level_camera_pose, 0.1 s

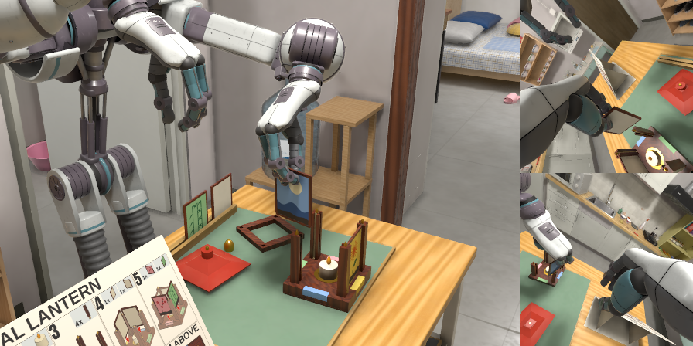R -136 316 928, 1 100 0, 80 -1 -60, 26, tips 21 35 153, 33 81 155, 9 81 155. L 55 460 1008, 22 94 -25, 68 3 74, 0, tips 21 -48 153, 33 -66 155, 8 -67 154. Base. Camera 734, 0 41 91, 100 1 0
R466579482501600500580499440026t500500500i500500500m500500500 L514615502522594475568503574000t500500500i500500500m500500500 B500500500

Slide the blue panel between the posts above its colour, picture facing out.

Ri500499500m500499500 L521616499527594478556503583000t503482494i498510496m500506497
